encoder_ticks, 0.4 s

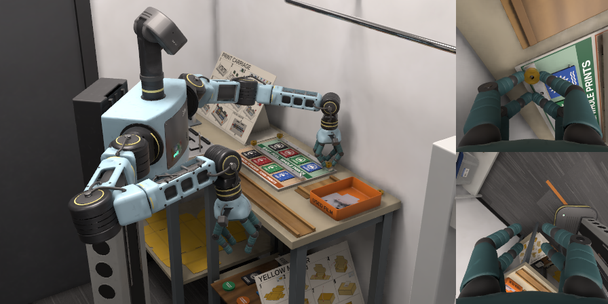R joints 89 88 -78 137 90 -91 -131, 364 -298 191, 17 0 -98, -98 0 -17, 30, tips 19 -23 131, 19 23 131, -19 23 131, -19 -23 131. L joints 55 62 -58 64 -104 84 -161, 504 506 29, 0 1 -100, -94 -35 0, 17, tips 19 16 130, 19 -17 131, -19 -5 127, -19 6 127. Torso joints 734. Base. Camera 636 -1456 1018, -22 87 -44, 97 24 -2
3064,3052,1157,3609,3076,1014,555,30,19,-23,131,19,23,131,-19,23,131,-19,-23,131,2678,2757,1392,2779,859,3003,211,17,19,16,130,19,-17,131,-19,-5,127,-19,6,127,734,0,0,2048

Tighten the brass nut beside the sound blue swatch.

3064,3052,1157,3609,3077,1015,555,30,19,-23,131,19,24,131,-19,23,131,-19,-23,131,2663,2771,1401,2807,860,3005,430,26,19,21,131,19,-22,131,-19,-10,127,-19,11,127,734,0,0,2048
